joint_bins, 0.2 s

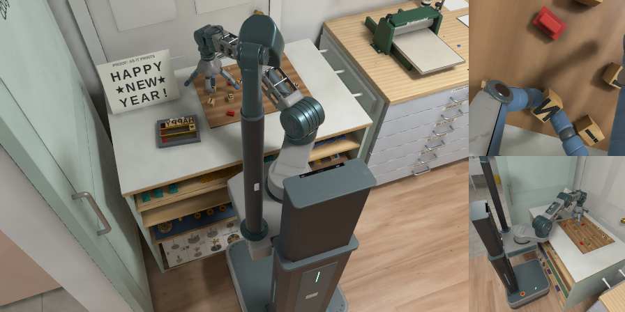R joints 35 -58 57 51 0 72 -132, 678 106 41, 0 0 -100, -90 44 0, 18, tips 0 -19 156, 114 0 147, 0 18 157, -114 0 147. Torso joints 584. Base. Camera -624 350 1206, 60 -15 -78, -30 -95 -5

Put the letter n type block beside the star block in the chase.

129 126 118 131 128 135 133 6 128 128 128 124 128 131 128 128 128 130 128 130 128 128 128 128
